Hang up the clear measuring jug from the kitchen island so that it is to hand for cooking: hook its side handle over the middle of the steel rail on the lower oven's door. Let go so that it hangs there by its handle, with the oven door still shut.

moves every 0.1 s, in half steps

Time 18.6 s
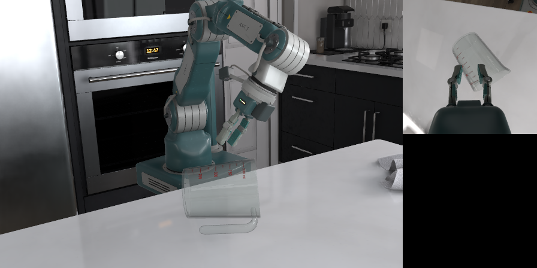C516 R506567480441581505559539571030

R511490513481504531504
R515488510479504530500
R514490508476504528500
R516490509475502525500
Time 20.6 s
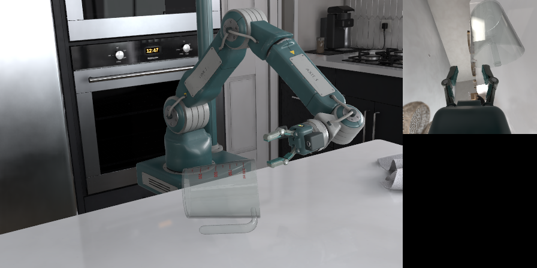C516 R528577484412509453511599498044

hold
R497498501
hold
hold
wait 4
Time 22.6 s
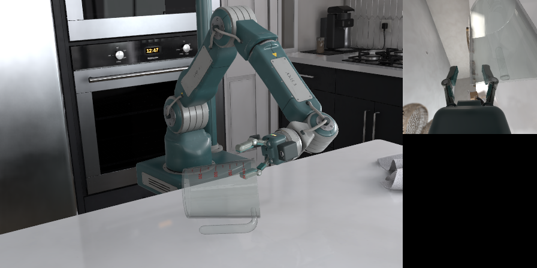C516 R513578476415509448511599499044

R499498502500498500460
R499496502500500500460
R499496502500500500468
hold
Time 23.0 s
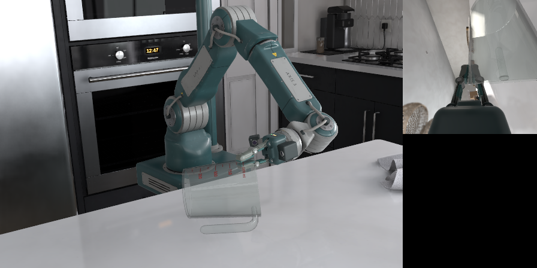C516 R514578476415509448511599500005

R497498501
hold
hold
R498470499
R499444502499500497500
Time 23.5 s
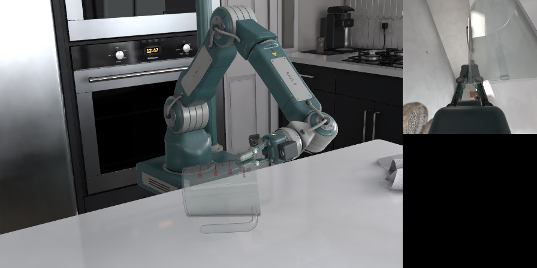C516 R514576476415509448511599500005

R496428507499500490500
R496428511499498481500
R495444518499498472500
R496468520499498468500
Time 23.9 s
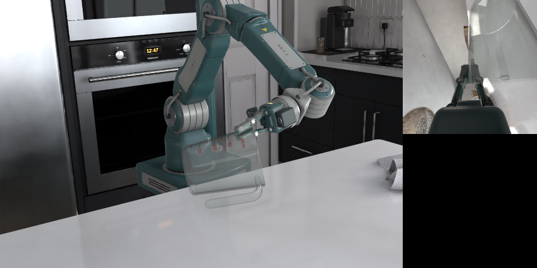C516 R513563478418521447525597499004

R493480521500498466500
R493480521501496464500
R493478521501496464500
R493478521501498464500
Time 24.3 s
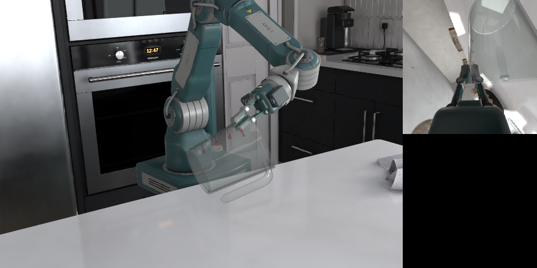C516 R512559482427542445549587501004

R493482521500498463500
R495486522500498463500
R495488522501496464500
R493488521501496464500
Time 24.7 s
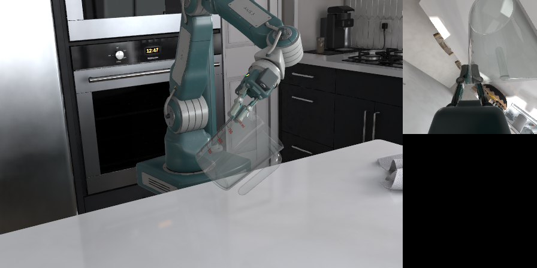C516 R511557487443560444571570503004

R492488523501498464500
R495486522500498463500
R493486521500498463500
R493484521501498464500
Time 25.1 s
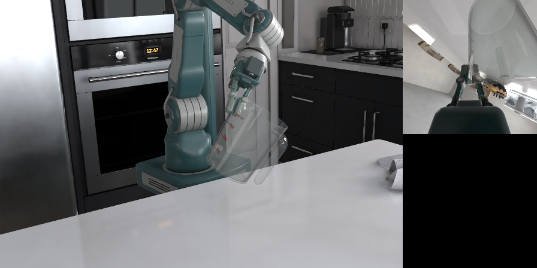C516 R510555491462573443587549504004

R492482523501496464500
R493480521500496463500
R495480522500498463500
R495482522500498466500
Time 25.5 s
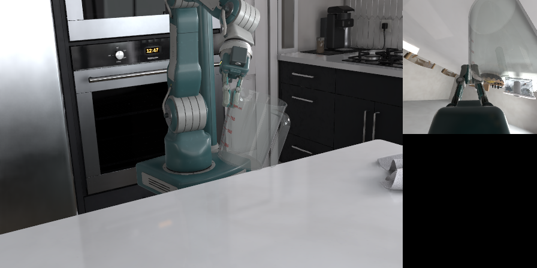C516 R509552496485581443597523507004

R493482521500498466500
R492482519499498468500
R494484515500498475500
R496490511501498482500
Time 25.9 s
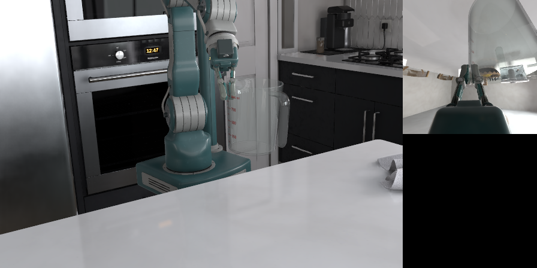C516 R508549500504582443600501509004

hold
R497494501499500497500
hold
R499496502
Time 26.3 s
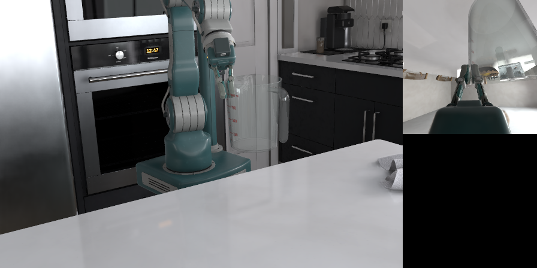C516 R507549500508582443600497509004

R499498502501500498500
B499500503
B497501508
B495501514
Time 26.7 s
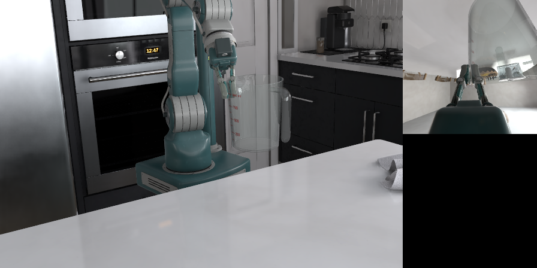C516 R509549502509582444599497511004

B494501519
B492501525
B490502531
B488502536
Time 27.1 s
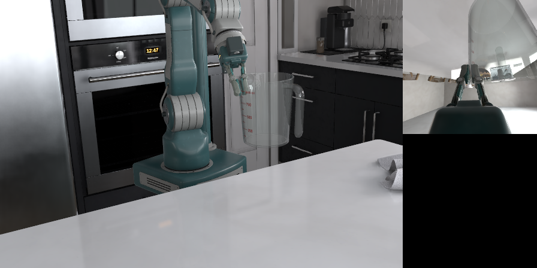C516 R516549508514582445598497519004

B486502541
B485502547
B483502552
B482502556
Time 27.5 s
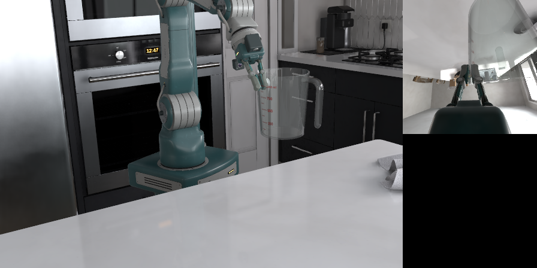C516 R529549520521582447594497533004

R497496501499500497500 B480503560
B479503564
B477503568
B476503571
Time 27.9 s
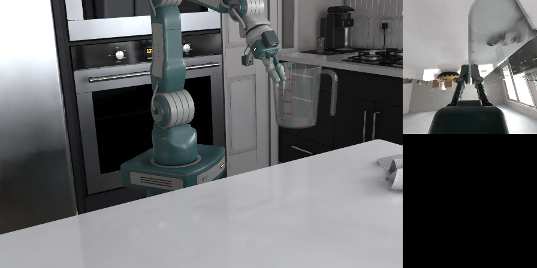C516 R542549540532582452586496551004

B476503574
B475503577
B474503580
B473503582
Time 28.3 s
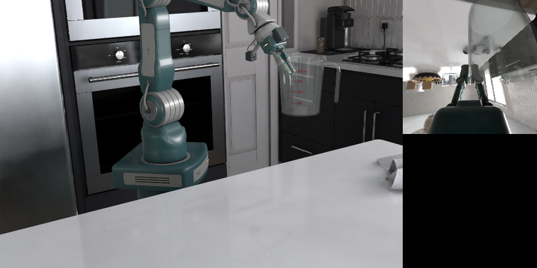C516 R552549565542582461572496570004

B472503583
B472503584
B472503585
B472503586
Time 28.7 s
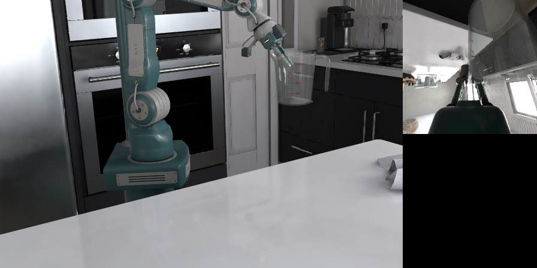C516 R556549595551582473551496586004

B471503586
B472503586
B472503585
B472503584
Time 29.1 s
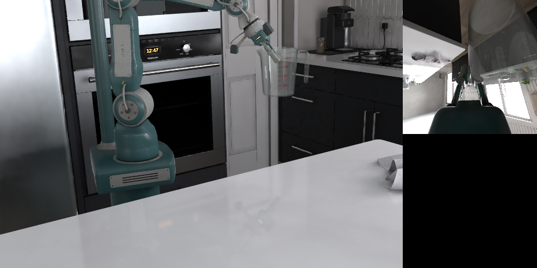C516 R552549626556582487528496596004

B473503582
R499496497 B474503580
B474503578
B475503576
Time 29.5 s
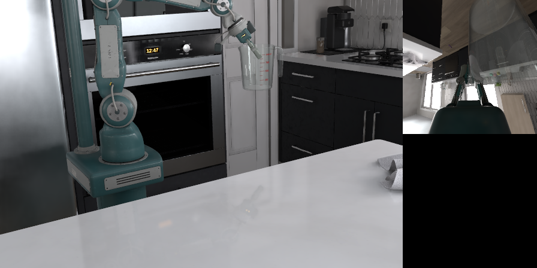C516 R541549652558582501504496600004

B476502573
B477502569
B478503565
B480503562
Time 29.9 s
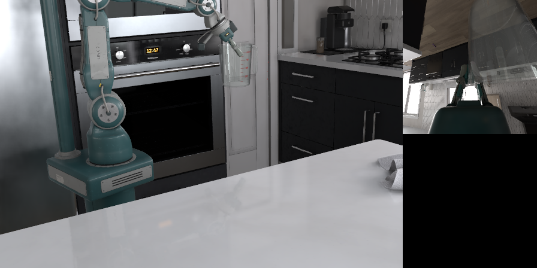C516 R529549670556582511486496599004

B482503558
B483502553
B484502548
B485502543
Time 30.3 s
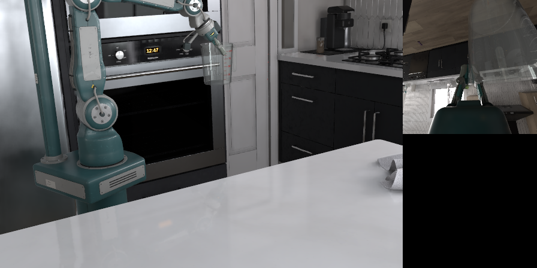C516 R515549685554582521468496595004

B487502538
B489502533
B491502528
B493501522
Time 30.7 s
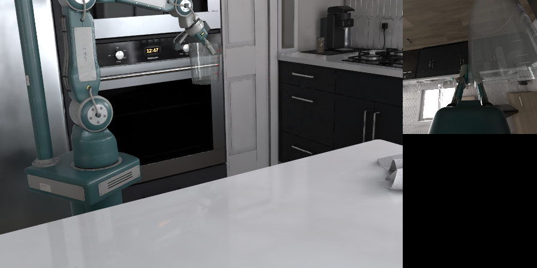C516 R506549692551582526459496591004

B495501516
B497500511
hold
hold
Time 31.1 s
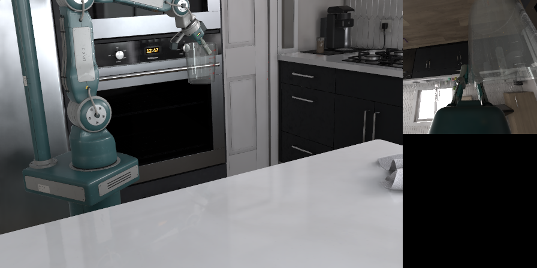C516 R503549694550582528457496590004

hold
hold
R491496513500492500500
R481496531500482500500
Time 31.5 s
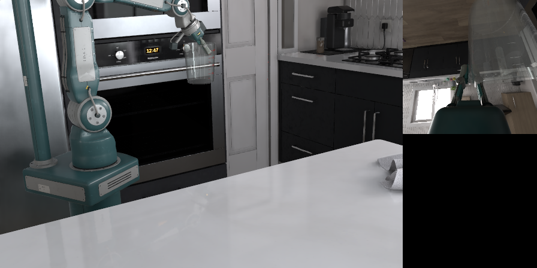C516 R502549696549582530453496588004

R471496548502474501500
R466496559502468501500
R466496566503466499500
R468496571503464499500
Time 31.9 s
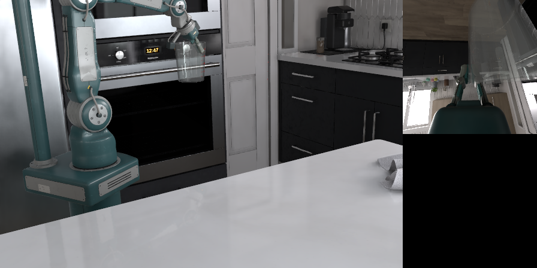C516 R495549709541582541434496575004

R469496577502464501500
R472496580500466500500
R472498585500466500500
R473498590502464501500
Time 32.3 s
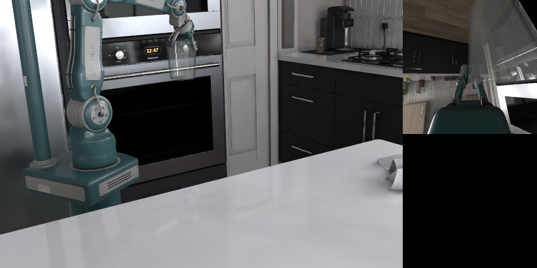C516 R489549727529582549417496555004

R473496595502464501500
R473496599502466501500
R473496599502468501500
R473496599502468501500
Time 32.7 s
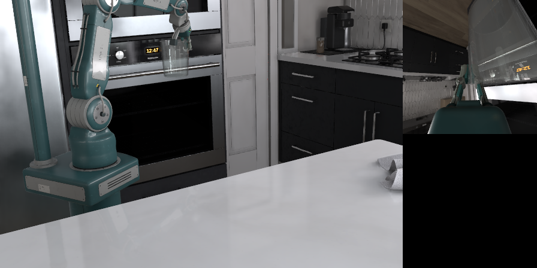C516 R484549749515582555406496533004

R473496599503470499500
R473498599503472499500
R470496600502472501500
R470496597502474501500
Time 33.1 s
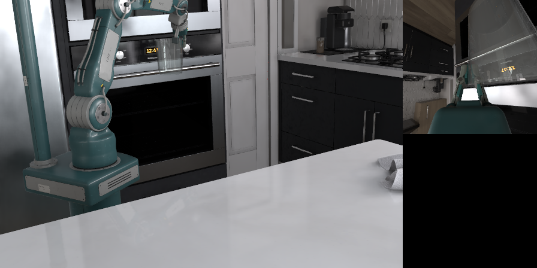C516 R478549772503582557401496512004

R471496591502476501500
R473496583502478501500
R478496565502484501500
R483496543502488501500
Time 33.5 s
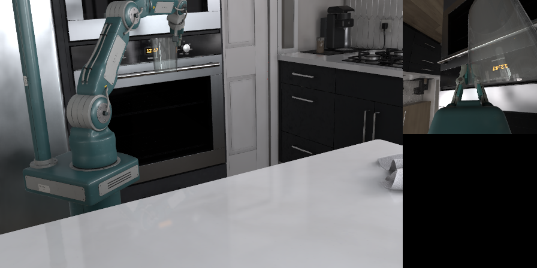C516 R473549788495582557400496498004

R494496519
R498496504
hold
hold
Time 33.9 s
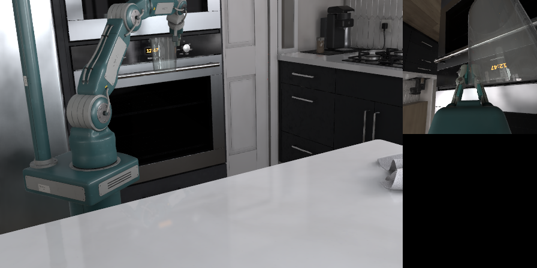C516 R472549790494582557400496496004

R500506516
R500516534502502501500
R496528541504502502500
R497532535
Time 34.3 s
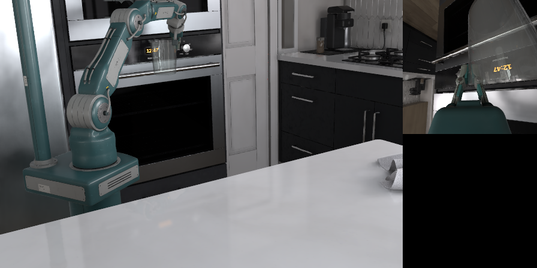C516 R471554798494581558400495497004

R497542521502502501500
R499550506504502502500
R500552496505500503500
R502552492505500503500
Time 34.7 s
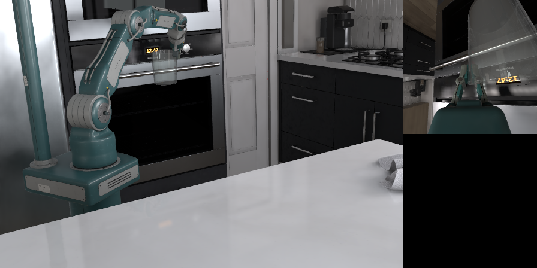C516 R471566800493579560400494497004

R502552492509500505500
R504554493511500506500
R505554491514502508500
R504552493515502510500
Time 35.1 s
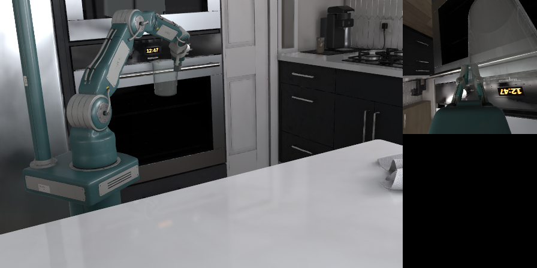C516 R472578799490573567401490497004

R502546496517500511500
R499542497519500511500
R499532497518500510500
R501522498512500507500
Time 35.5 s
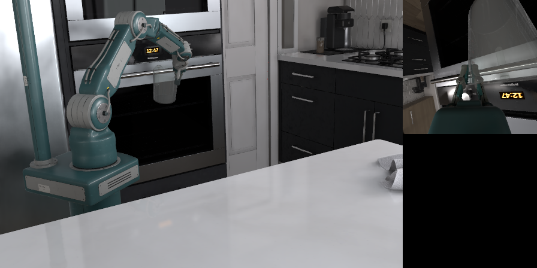C516 R471587799485563576402483495004

R501516498511500506500
R501514498509500505500
R501506498
hold
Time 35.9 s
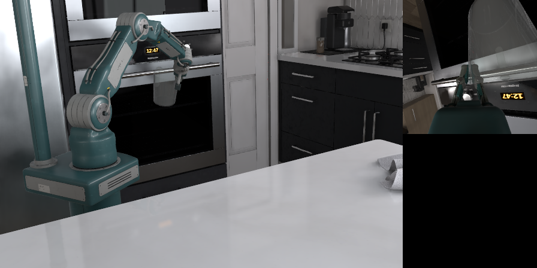C516 R471590800483559579402481494004

hold
R500496496501500503500
hold
R499496497500500500526
hold
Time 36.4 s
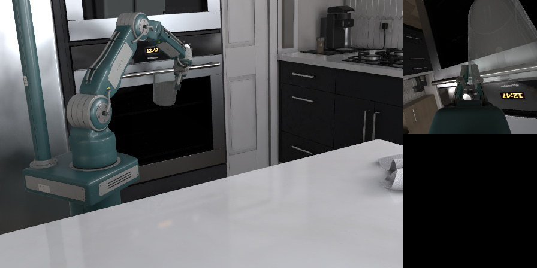C516 R471590800483559579402481494006

hold
hold
hold
hold
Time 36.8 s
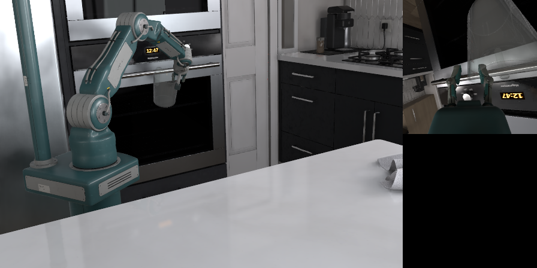C516 R471590800483559579402481494032

R504486489
R507464474
R513442459498500499500
R518424446494498494500
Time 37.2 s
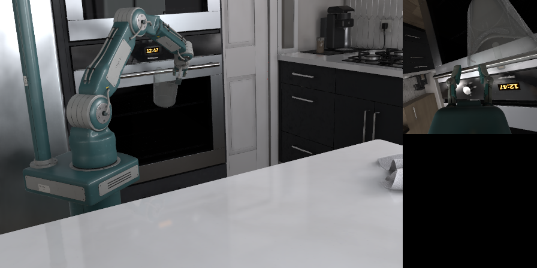C516 R473582793484560578402481494032

R520422438487498491500
R517428439478496486500
R518438442472496480519
R518442446472498480500
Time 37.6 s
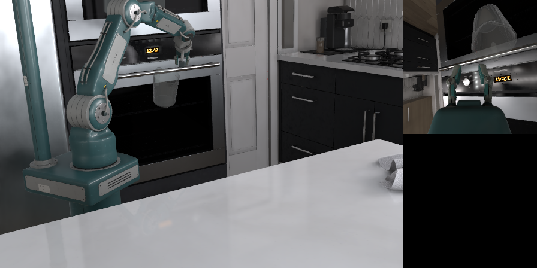C516 R477568781490574567400492494035

R514450453475498484538
R510462465482498488500
R507476479489498492500
R503488490
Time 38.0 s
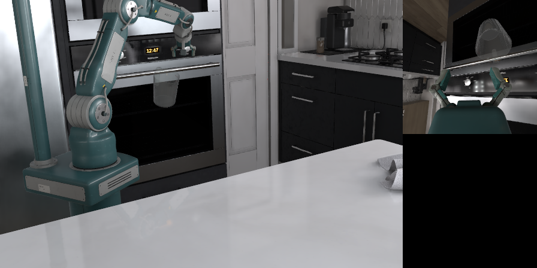C516 R480561774496582558400500494070

hold
hold
hold
hold
